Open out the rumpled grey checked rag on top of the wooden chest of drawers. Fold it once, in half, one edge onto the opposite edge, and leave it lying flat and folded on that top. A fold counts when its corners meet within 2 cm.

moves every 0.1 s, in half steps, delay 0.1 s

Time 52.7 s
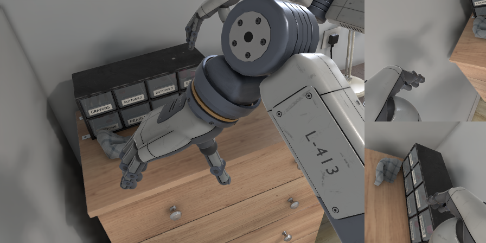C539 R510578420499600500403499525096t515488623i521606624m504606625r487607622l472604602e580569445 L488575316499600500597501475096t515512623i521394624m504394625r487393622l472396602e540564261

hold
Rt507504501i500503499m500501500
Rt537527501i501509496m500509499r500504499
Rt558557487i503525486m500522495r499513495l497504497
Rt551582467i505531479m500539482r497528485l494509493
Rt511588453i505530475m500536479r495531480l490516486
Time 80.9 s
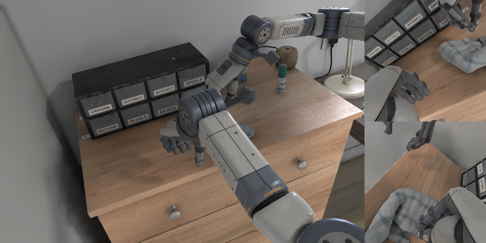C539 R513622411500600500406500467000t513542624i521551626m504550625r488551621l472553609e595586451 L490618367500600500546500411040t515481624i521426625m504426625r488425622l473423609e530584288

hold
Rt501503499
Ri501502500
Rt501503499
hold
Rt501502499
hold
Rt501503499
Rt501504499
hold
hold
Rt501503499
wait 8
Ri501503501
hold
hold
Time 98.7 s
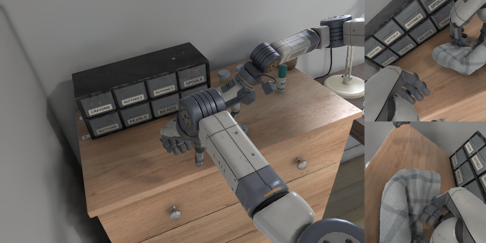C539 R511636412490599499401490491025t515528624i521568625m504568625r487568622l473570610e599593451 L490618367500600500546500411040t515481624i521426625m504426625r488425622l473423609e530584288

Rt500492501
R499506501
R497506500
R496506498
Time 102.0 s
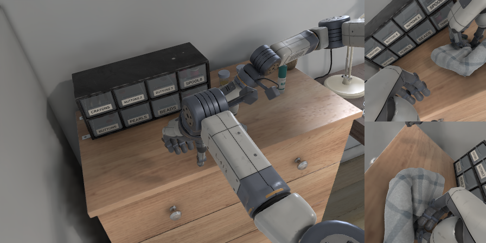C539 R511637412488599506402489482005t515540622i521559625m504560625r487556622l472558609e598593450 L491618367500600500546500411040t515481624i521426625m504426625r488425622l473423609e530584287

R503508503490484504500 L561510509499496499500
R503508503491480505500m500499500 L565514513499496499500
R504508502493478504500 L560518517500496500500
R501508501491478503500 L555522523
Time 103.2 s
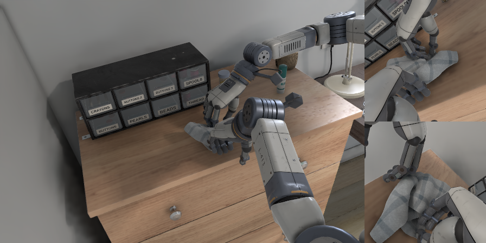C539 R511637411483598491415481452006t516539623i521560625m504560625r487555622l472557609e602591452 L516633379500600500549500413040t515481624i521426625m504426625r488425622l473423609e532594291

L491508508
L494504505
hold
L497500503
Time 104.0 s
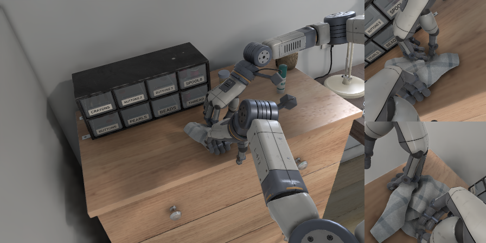C539 R511637412483598491415481452006t516539622i521560625m504560625r487555622l472557609e602591452 L514636382500600500549500413040t515481624i521426625m504426625r488425622l473423609e532595293

R499506499t499488502i501507501m500507500r500509500l499509501
R496506498500500497500t499484502i500511500m500510500r500510500l500511501
R494504497502500496500t500484502m500509500r500513500l499513500
R493504496502500493500t500484501i500506500l501508499
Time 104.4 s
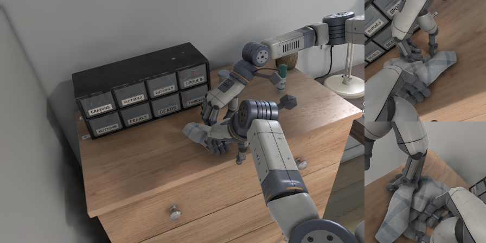C539 R510636411484598491414482452019t515533623i521567625m504568625r487564622l472567610e601591452 L514636382500600500549500413040t515481624i521426625m504426625r488425622l473423609e532595293

R493506496502500493500t500485501r500506500l501505499
R493506496504500493500t500487501
R492506494504500493500t500489501
R493506496503500494500t500491501l500501500
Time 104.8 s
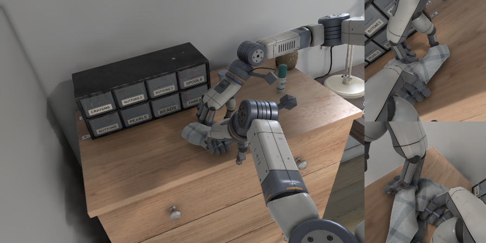C539 R509636410489599493414487451035t515522624i521571625m504571625r487572622l473573609e597591451 L514636382500600500549500413040t515481624i521426625m504426625r488425622l473423609e532595293

R494506497502500496500
R496506498502500496500t501500501i500499500r500494500l500495500
Rt501508499i500496499m500498499
Rt501516498i500493499m500497500l500495500
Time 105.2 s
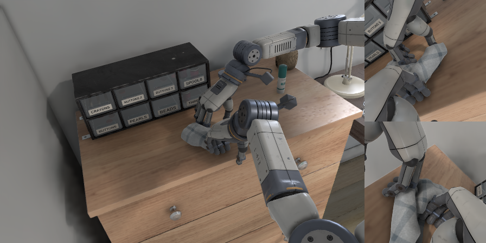C539 R507636409492600495413490451038t515518624i521571625m504571625r487569622l473571609e594591449 L514636382500600500549500413040t515481624i521426625m504426625r488425622l473423609e532595293

Rt501518496i500493498m500496499
Rt501510498i500496499r500499500l500498500
R500500500t500502500i500498500m500497500r500497500l500497500
Rt500496502i500501501m500499501l500497500
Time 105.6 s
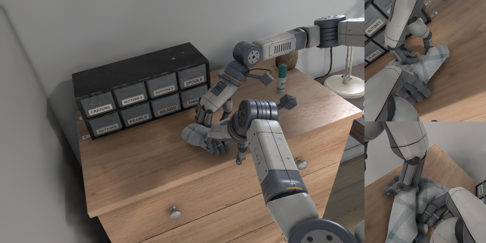C539 R507637409492600495413491451016t516535621i521564624m504567624r487565622l473567609e594591449 L514636382500600500549500413040t515481624i521426625m504426625r488425622l473423609e532595293

Ri500500501m500499501r500497500l500497500
Rt500497501m500499500r500497500l500497500
Rt500497501r500497500l500497500
R500502500m500499500
R500506500504500499500
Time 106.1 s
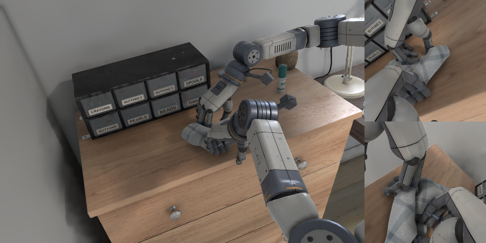C539 R507636409492600495413490451019t516531623i521564625m504565625r487561622l472563609e594591449 L514636382500600500549500413040t515481624i521426625m504426625r488425622l473423609e532595293

R500510497506500497500t499497501l500499500
R500510497507500496500t499497501r500499500
R500510500506500497500t500501500i500498500m500498500
Rt500505499i500497499
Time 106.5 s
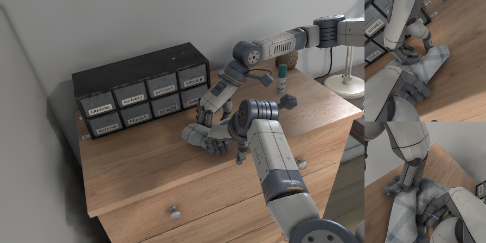C539 R507637409493600498413493451019t515530623i521564625m504565625r487560622l472562609e593591449 L514635382500600500549500413040t515481624i521426625m504426625r488425622l473423609e532595293

R501508501i500496500m500497500
Rt500505499r500499500l500499500
Ri500498500l500498500
Rt500503500i500498500m500498500r500498500
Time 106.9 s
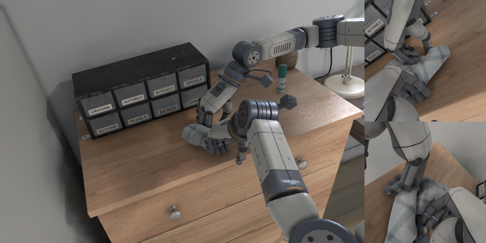C539 R507637409494600500413494451012t515535622i521560625m504562625r487559622l472561609e592591449 L514636382500600500549500413040t515481624i521426625m504426625r488425622l473423609e532595293

R500508500i500498499r500498500l500498500
hold
Rt500502500i500498500m500498500r500498500l500498500
Rm500498499
Ri500498500
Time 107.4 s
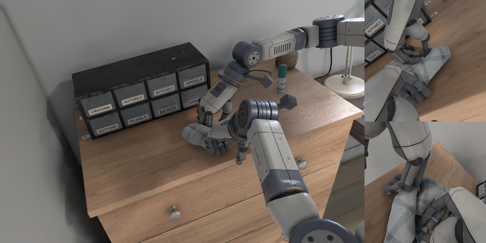C539 R507637409493600499413494451007t515537622i521558624m504560625r487556622l472558609e593591449 L514636382500600500549500413040t515481624i521426625m504426625r488425622l473423609e532595293

Rt501502500i500498500m500498500r500499500l500499500
R501508501m500499500r500499500l500499500
Rt500502500i500498500m500499500
R501510501t500502500i500497500m500498500r500498500l501498500
hold
Rt500502500i500498499r500498500l500498500
Ri500497499m500498500r500498500l500498500
Rt500503499
Rt501508497i499494498m500497499
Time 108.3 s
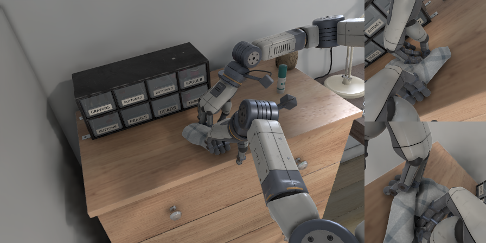C539 R507637409493600499413493451000t515541623i521555625m504555625r487552622l472554609e593591449 L514636382500600500549500413040t515481624i521426625m504426625r488425622l473423609e532595293

Rt502516493i499489496m500495498r500499500l500499500
R501508501t502518493 L500498500
R501504501i499489496 L500494500
R501498501t502517493i499488496m501497499r500499500l500499500 L500488500
R501490501t502517492i499487495m501496498r500498500l500498500 L500480497
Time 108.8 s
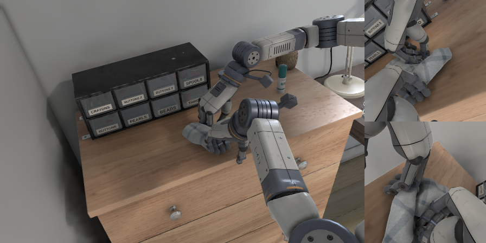C539 R507637409493600499413494451000t516543622i521555625m504552624r487551622l472553609e593591449 L514635382500600500549500413040t515481624i521426625m504426625r488425622l473423609e532595293

R500478500t502517492 L502472493
R500468500 L503464492
R500462500i498486495 L502462490e493474493
R499456501 L498466489
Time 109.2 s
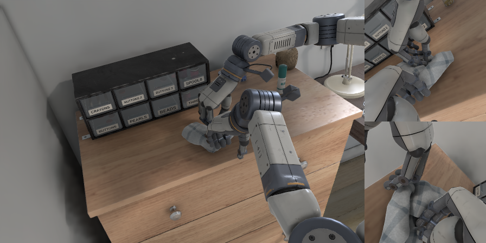C539 R507632409494600500413494451000t516543622i522555625m504552623r487549622l472551609e592590449 L515628380500600500549500413040t515481624i521426625m504426625r488425622l473423609e531592292

R500446503503506500500 L493470484
R497434506504516502500t502518492m500496499 L487472477
R493432507506524500500 L478476471
R490436510506530500500r500499500 L474484470
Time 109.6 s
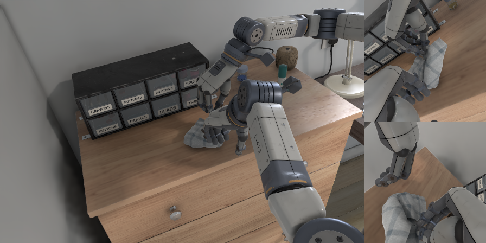C539 R507619410493600502410494458000t516543622i521555626m504551624r487549622l472551609e591586450 L512621376500600500549500413040t515481624i521426625m504426625r488425622l473423609e530588290

R490444510507534502500i499486494l500499500 L472488474
R490450510508536500500 L474488475500502500500
R491454508508536500500i498485494 L474490475
R490454510507536502500m500496498 L474492478
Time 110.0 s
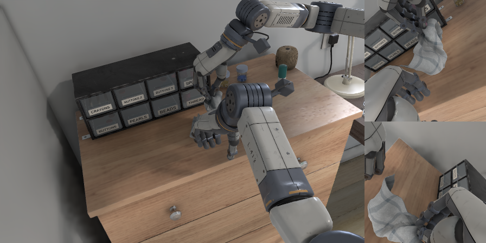C539 R505607413494599509402496482000t516544622i522555626m504551624r487548622l472550609e587580449 L507619370500600500548500412040t515481624i521426625m504426625r488425622l473423609e531586285

R490454510506534500500 L474492481
R490452510507534499500 L474490481
R490452510507536499500e468464481 L475490482500502500500
R490452510506536497500 L475490482
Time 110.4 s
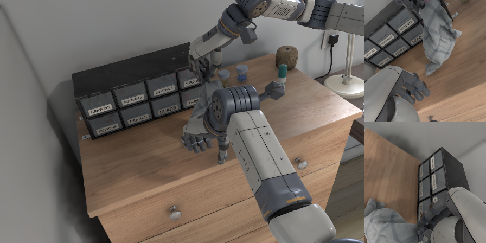C539 R503597415497599515400496508000t515544622i520555626m504550624r487548622l472550609e581575445 L501617366500600500548500412040t515481624i521426625m504426625r488425622l473423609e531585282

R490454510504534496500 L475490485
R491456508504534496500 L475492485
R491456508504536496500 L475492488500502500500
R491460508503534494500 L478492491
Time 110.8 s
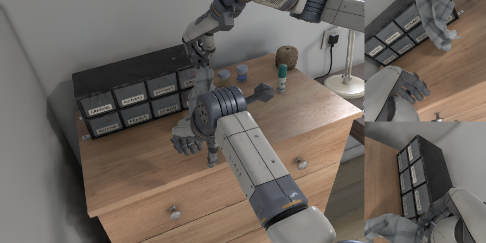C539 R501587417504598518406498534000t515544622i520555626m504550624r487548622l472550609e573567439 L496615362500600500547500412040t515481624i521426625m504426625r488425622l473423609e531584281

R493464507502530496500 L480494494
R494472505502526496500 L483496494
R496480504503520497500 L487496495
R497488503501512499500e492480486 L492498497
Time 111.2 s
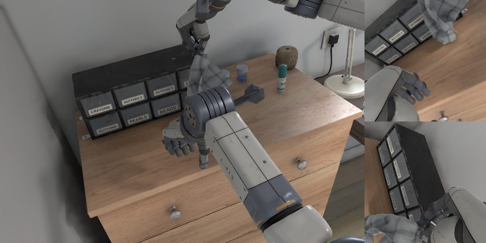C539 R500580419511598518416500554000t515544622i520555626m504550624r487548622l472550609e567561432 L492613361500600500547500411040t515481624i521426625m504426625r488425622l473423609e531583282

R500494503501506499500e500484494
R500496503e501492499 L499500501
hold
L500500500
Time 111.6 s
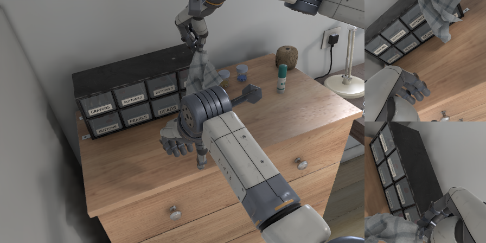C539 R500578419513597518418500557000t515544622i520555626m504550624r487548622l472550609e567558430 L491613361500600500547500411040t515481624i521426625m504426625r488425622l473423609e531583282

hold
hold
hold
hold
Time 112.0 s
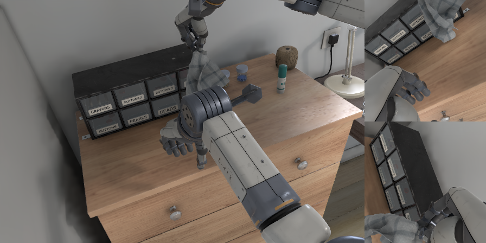C539 R500578419513597518418500557000t515544622i520555626m504550624r487548622l472550609e567558430 L491613361500600500547500411040t515481624i521426625m504426625r488425622l473423609e531583282

hold
hold
hold
hold
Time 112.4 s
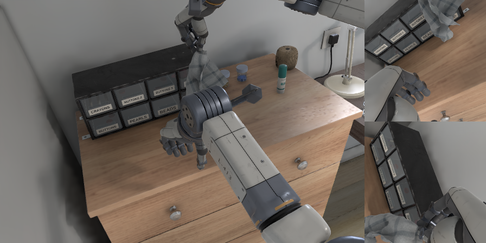C539 R500578419513597518418500557000t515544622i520555626m504550624r487548622l472550609e567558430 L491613361500600500547500411040t515481624i521426625m504426625r488425622l473423609e531583282

hold
hold
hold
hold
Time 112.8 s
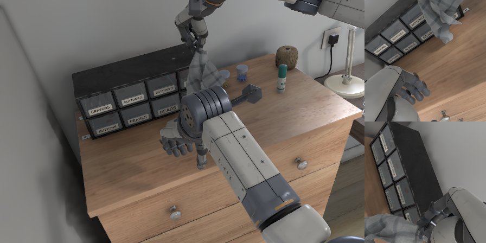C539 R500578419513597518418500557000t515544622i520555626m504550624r487548622l472550609e567558430 L491613361500600500547500412040t515481624i521426625m504426625r488425622l473423609e531583282

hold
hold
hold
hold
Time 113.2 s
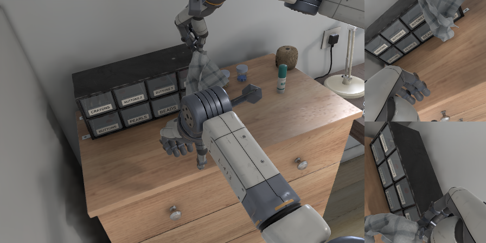C539 R500578419513597518418500557000t515544622i520555626m504550624r487548622l472550609e567558430 L491613361500600500547500412040t515481624i521426625m504426625r488425622l473423609e531583282

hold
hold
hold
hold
